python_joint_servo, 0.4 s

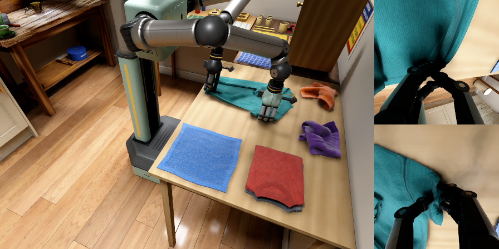R joints 109 15 -127 70 -65 27 -130, 644 -159 819, 0 0 -100, 9 -100 0, 14, tips 0 -16 145, 23 12 147, 0 16 146, -23 12 147. L joints 106 15 -105 126 -53 -1 -65, 351 -74 831, -1 -35 -94, 8 -94 34, 0, tips 0 -4 140, 23 9 141, 0 -13 150, -23 8 141. Torso joints 605. Base. Camera 614 -1000 1508, -28 66 -70, 92 39 1
right.servo_j([1.896, 0.262, -2.214, 1.226, -1.142, 0.478, -2.267])
right.gripper.move(0.014)
right.move_thumb(0.000, -0.016, 0.145)
right.move_index(0.023, 0.012, 0.147)
right.move_middle(0.000, 0.016, 0.146)
right.move_ring(-0.023, 0.012, 0.147)
left.servo_j([1.849, 0.269, -1.840, 2.199, -0.925, -0.012, -1.135])
left.gripper.move(0.000)
left.move_thumb(0.000, -0.004, 0.140)
left.move_index(0.023, 0.009, 0.141)
left.move_middle(0.000, -0.013, 0.150)
left.move_ring(-0.023, 0.008, 0.141)
torso.move(0.605)
base.move(0.000, 0.000, 0.000)

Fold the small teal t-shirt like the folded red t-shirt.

right.servo_j([1.888, 0.252, -2.211, 1.221, -1.140, 0.477, -2.259])
right.gripper.move(0.002)
right.move_thumb(0.000, -0.010, 0.145)
right.move_index(0.023, 0.004, 0.147)
right.move_middle(0.000, 0.010, 0.147)
right.move_ring(-0.023, 0.004, 0.147)
left.servo_j([1.849, 0.269, -1.840, 2.198, -0.925, -0.011, -1.136])
left.move_thumb(0.000, -0.015, 0.133)
left.move_index(0.023, 0.008, 0.141)
left.move_middle(0.000, 0.009, 0.140)
